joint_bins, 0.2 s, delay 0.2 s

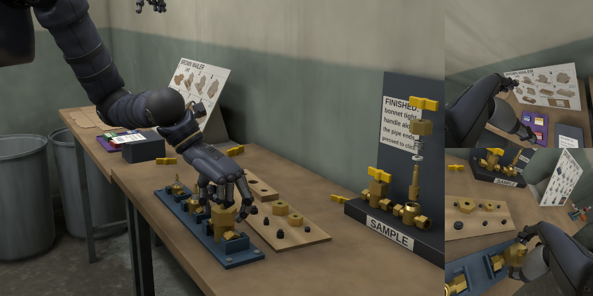R joints 29 -1 114 118 -4 -74 -39, 85 -603 71, 0 0 -100, 8 -100 0, 50, tips 15 14 124, 24 79 126, 6 79 126, -10 40 66, -21 39 60. L joints 93 0 -73 79 54 -98 71, 581 -93 427, 0 0 -100, -100 0 0, 96, tips 15 12 123, 21 -106 124, 4 -106 125, -13 -107 122, -28 -104 102. Torso joints 853. Base. Camera -624 -1000 448, 83 47 -30, 48 -88 -3

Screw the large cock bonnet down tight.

128 128 128 128 128 128 128 98 128 129 128 128 125 128 128 126 128 128 128 128 128 128 128 128 128 128 128 128 128 128 255 128 128 128 128 128 128 128 128 128 128 128 128 128 128 128 128 128 128 128
